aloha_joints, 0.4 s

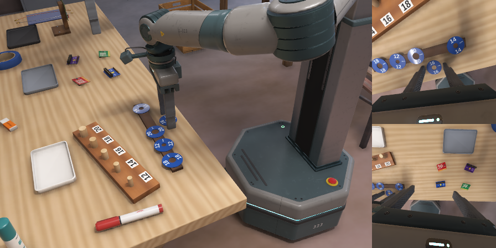R joints 94 12 -84 63 -90 98 -129, 735 -60 1008, 0 0 -100, 0 -100 0, 128. L joints 84 41 -99 102 82 -78 62, 600 225 812, 0 0 -100, 0 -100 0, 60. Torso joints 671. Camera 746 957 1364, -20 -76 -61, -95 30 -5
[1.466, 0.721, -1.726, 1.778, 1.440, -1.367, 1.077, 0.47, 1.644, 0.212, -1.461, 1.094, -1.567, 1.714, -2.256, 1.00, 0.671]

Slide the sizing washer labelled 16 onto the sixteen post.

[1.469, 0.723, -1.724, 1.781, 1.440, -1.370, 1.078, 0.30, 1.644, 0.211, -1.462, 1.092, -1.567, 1.714, -2.258, 1.00, 0.671]
